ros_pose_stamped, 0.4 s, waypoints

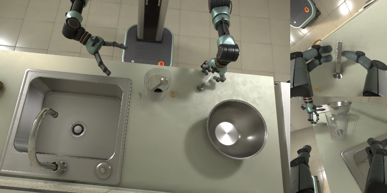R 548 -141 302, 38 86 -34, 92 -40 0, 126, tips 0 -75 145, 12 74 146, -12 73 147. L 526 329 189, 0 0 -100, 61 79 -1, 26, tips 0 22 130, 12 -21 130, -12 -21 130. Camera 1047 2 1284, -32 1 -95, -9 100 4
right_pose: {position: {x: 0.5478, y: -0.1412, z: 0.3016}, orientation: {x: -0.685, y: -0.448, z: -0.481, w: 0.313}}
right_gripper: {position: 0.1261}
right_thumb: {thumb_x: 0.0000, thumb_y: -0.0751, thumb_z: 0.1453}
right_index: {index_x: 0.0115, index_y: 0.0737, index_z: 0.1463}
right_middle: {middle_x: -0.0115, middle_y: 0.0733, middle_z: 0.1468}
left_pose: {position: {x: 0.5264, y: 0.3287, z: 0.1887}, orientation: {x: -0.323, y: -0.947, z: 0.002, w: 0.001}}
left_gripper: {position: 0.0255}
left_thumb: {thumb_x: 0.0000, thumb_y: 0.0219, thumb_z: 0.1299}
left_index: {index_x: 0.0115, index_y: -0.0209, index_z: 0.1305}
left_middle: {middle_x: -0.0115, middle_y: -0.0205, middle_z: 0.1304}

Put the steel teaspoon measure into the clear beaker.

right_pose: {position: {x: 0.5477, y: -0.1414, z: 0.3016}, orientation: {x: -0.685, y: -0.448, z: -0.481, w: 0.314}}
right_thumb: {thumb_x: 0.0000, thumb_y: -0.0746, thumb_z: 0.1451}
right_index: {index_x: 0.0115, index_y: 0.0736, index_z: 0.1466}
right_middle: {middle_x: -0.0115, middle_y: 0.0736, middle_z: 0.1467}
left_pose: {position: {x: 0.5264, y: 0.3286, z: 0.1672}, orientation: {x: -0.323, y: -0.946, z: 0.002, w: 0.001}}
left_thumb: {thumb_x: 0.0000, thumb_y: 0.0218, thumb_z: 0.1300}
left_index: {index_x: 0.0115, index_y: -0.0211, index_z: 0.1304}
left_middle: {middle_x: -0.0115, middle_y: -0.0206, middle_z: 0.1303}
